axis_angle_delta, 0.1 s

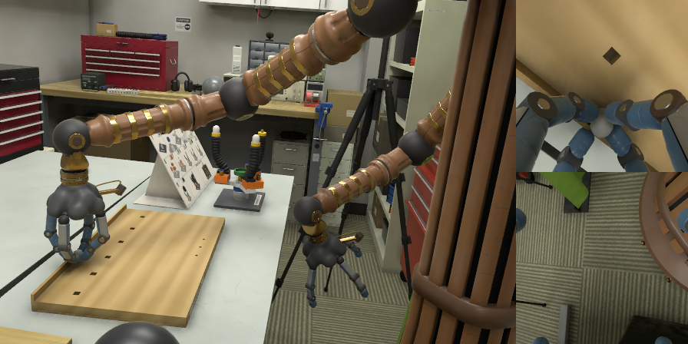R 361 17 620, 5 -52 -85, -13 84 -52, 195, tips 0 -110 179, 109 0 179, 0 109 179, -109 0 179. L 464 743 786, 0 -1 -100, -58 -81 0, 25, tips 0 18 174, 19 0 175, 0 -26 177, -19 0 175. Base. Camera -601 907 1311, 82 -50 -28, -50 -86 7

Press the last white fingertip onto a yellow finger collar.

right position: 0.0 0.0 0.0; index: 0.0 0.0 0.0; middle: 0.0 0.0 0.0; ring: 0.0 0.0 0.0
left position: 0.4 -0.7 2.7; rotation: 0.70 -0.55 -0.45 0.2; gripper: 0.3; thumb: 0.0 -1.1 -0.6; index: -2.0 0.0 -1.2; middle: 0.0 2.3 -1.3; ring: 2.0 0.0 -1.2
base: 0.0 0.0 0.0
